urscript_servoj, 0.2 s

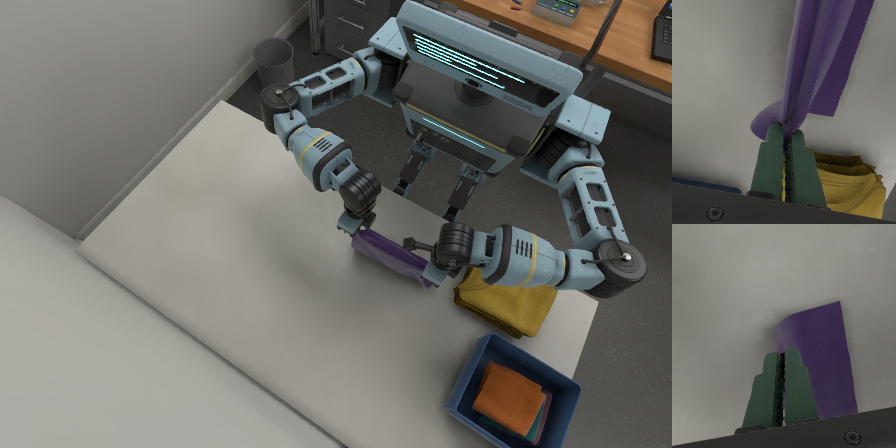R joints 124 30 -88 106 -84 94 -13, 473 -100 956, 0 0 -100, -100 2 0, 4. L joints 128 34 -93 107 99 -91 -18, 474 131 956, -1 0 -100, -100 1 1, 5. Torso joints 382. Base. Camera 854 73 1898, -35 -22 -91, -54 84 1
servoj([2.1643, 0.5154, -1.5278, 1.8421, -1.4717, 1.6361, -0.2189]) # right
rq_move(245) # right
servoj([2.2381, 0.5982, -1.6196, 1.8712, 1.7217, -1.5798, -0.3154]) # left
rq_move(244) # left
set_torso([0.382])
set_base([0.000, 0.000, 0.0000])

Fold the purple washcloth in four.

servoj([2.1371, 0.4985, -1.5434, 1.7726, -1.5073, 1.6177, -0.2754]) # right
rq_move(255) # right
servoj([2.2044, 0.5770, -1.6327, 1.8000, 1.6851, -1.5628, -0.3647]) # left
rq_move(255) # left
